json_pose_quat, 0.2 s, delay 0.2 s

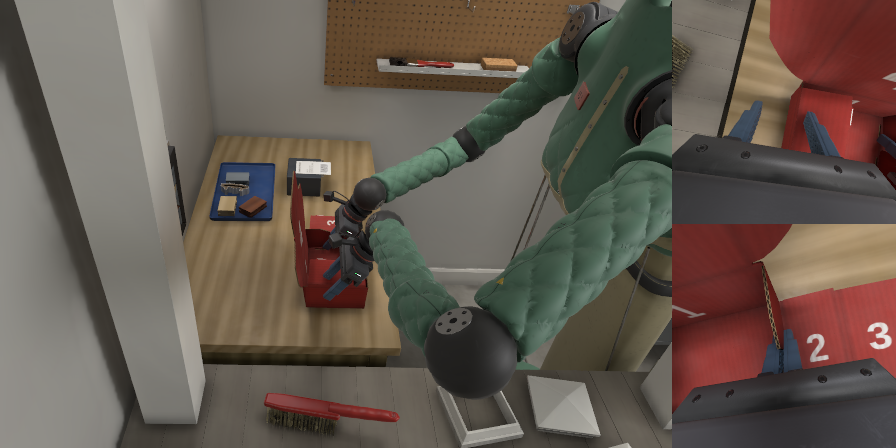R 677 -124 800, 50 3 -87, 6 -100 0, 3. L 664 122 882, 55 4 -83, 7 -100 0, 59. Base. Camera 663 1015 1771, 0 -79 -62, -100 -4 6
{"right": {"position": [0.677, -0.124, 0.800], "rotation": [0.008, -0.965, -0.030, -0.259], "gripper": 0.003}, "left": {"position": [0.664, 0.122, 0.882], "rotation": [0.012, -0.957, -0.032, -0.290], "gripper": 0.059}, "base": [0.000, 0.000, 0.000]}

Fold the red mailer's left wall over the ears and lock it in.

{"right": {"position": [0.677, -0.124, 0.795], "rotation": [0.010, -0.964, -0.033, -0.262], "gripper": 0.001}, "left": {"position": [0.668, 0.090, 0.840], "rotation": [0.009, -0.953, -0.033, -0.301], "gripper": 0.046}}
